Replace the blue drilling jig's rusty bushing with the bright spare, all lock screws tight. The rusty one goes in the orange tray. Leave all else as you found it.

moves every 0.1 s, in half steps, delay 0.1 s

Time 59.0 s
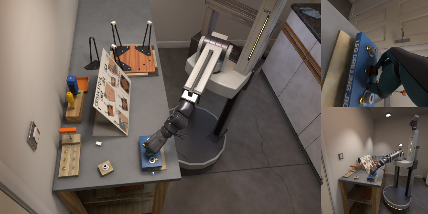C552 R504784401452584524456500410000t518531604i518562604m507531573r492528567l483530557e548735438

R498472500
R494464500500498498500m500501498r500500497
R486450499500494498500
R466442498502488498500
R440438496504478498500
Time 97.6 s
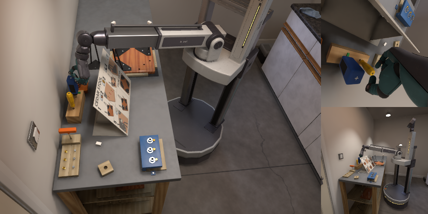C552 R405739471428567483564556448009t517529604i518567605m506536586r492532578l482533570e445692500

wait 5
R500500498t500499501i500501502m500500501
Rt501494506i499509509m500505507r499501503l500500501
Rt501481515i500522515m499519527r498508523l499504513
Rt501471516i500530511m498547535r496536541l494523531
Rt498469510i504524504m499556526r496561537l489552531
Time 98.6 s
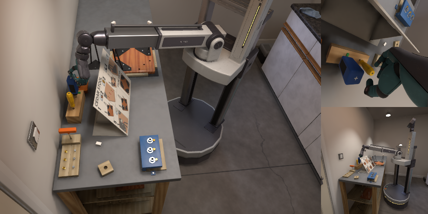C552 R405739471428567483564556448034t519516616i517583619m505547605r490536593l481534579e446692500

Rt499480503i503511499r498562517l491558516
Rt499490500i503506498m500525500r500540500l496541500
Rt499496500i502503499m500513499l500520494
Rt498498500r500506498l501510495
R497506512502496502500l500506497
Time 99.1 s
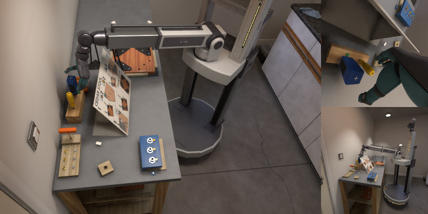C552 R405739471428567483564556448093t517490622i521603619m504604623r487604620l472597601e446692500

R494520532504492506500r500501500
R493536550507486510500
R492552564509482513500
R490560562509482511500
R491560544509482511500
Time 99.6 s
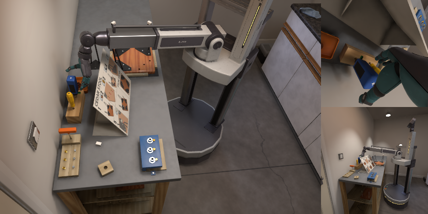C552 R403748483425562478565564458093t515490622i522603619m504605623r487606619l472601598e446699508

R493554520508486506500
R492542496504494502500
R489534483
R489528479502500500500
R489520483
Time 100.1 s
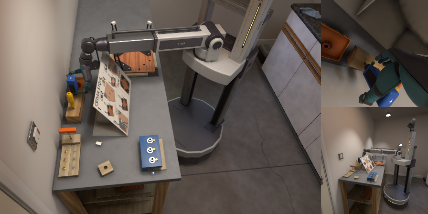C552 R401761485424560474565568467093t515490622i522603619m504605623r487606619l472601598e445710512

R489508491
R488502497
R488500499
R488500499
R488500499
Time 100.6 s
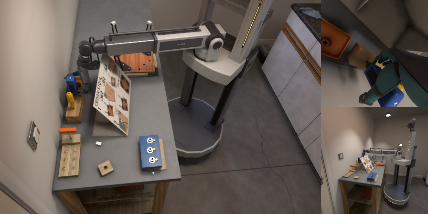C552 R398762484424560474565568467093t515490622i522604619m504605623r487606619l472601598e442712509

R488500499
R488500499i499498501
R490502497i500496501
R494502498
Ri500499500
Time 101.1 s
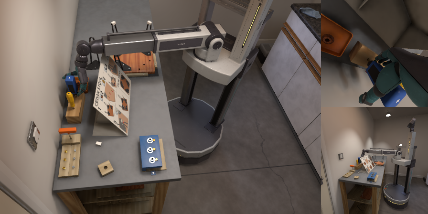C552 R395762483424560474565568467093t515490622i521603619m504605623r487606619l472601598e439712509

hold
hold
R508500498t500504500i500497501m500496500r500496500l500498501
R516500499t500507500i500494502m500492500r500493500l500495503
R522496501t500510500i500492503m500490500r500490500l500493504
R526490506t500511500i500491503m500489500r500490500l501493503
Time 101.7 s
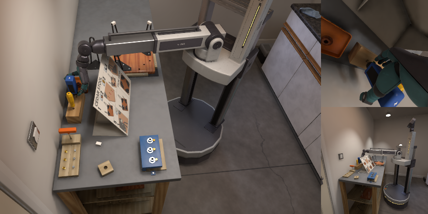C552 R398762484424560474565568467090t515495622i521599620m504600623r487600620l471598600e441712509

R523478515t500510500i500495502m500494500r500490500l501493503
R517466523498502500500t500505500i500497501m500495500r500496500l500498501
R511466521494514498500t500503500i500496501m500496500r500497500l500499500
R509474513490528493500t500499500i500499500m500499500l500498501
R510474507487534491500t499500500i500499500m500499500
